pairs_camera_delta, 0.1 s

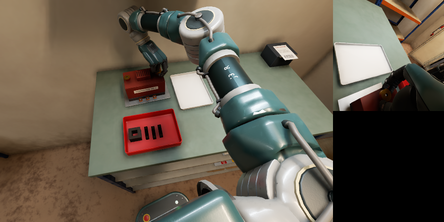R -35 -177 686, -1 54 84, 80 50 -32, 20, tips 15 27 124, 24 62 125, 6 63 125, -10 43 56, -22 42 51. Base. Head -24 57. Camera 604, 0 -54 -84

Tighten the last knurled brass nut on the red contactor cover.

position x=+0 y=-1 z=+0 rotation rx=+0.4 ry=-11.3 rz=-17.7 grip=+2 thumb thumb_x=+0 thumb_y=+0 thumb_z=+0 index index_x=+0 index_y=+2 index_z=+0 middle middle_x=+0 middle_y=+2 middle_z=+0 ring ring_x=+0 ring_y=+0 ring_z=+0 little little_x=+0 little_y=+0 little_z=+0 | base forward=+0 left=+0 turn_left=+0.0
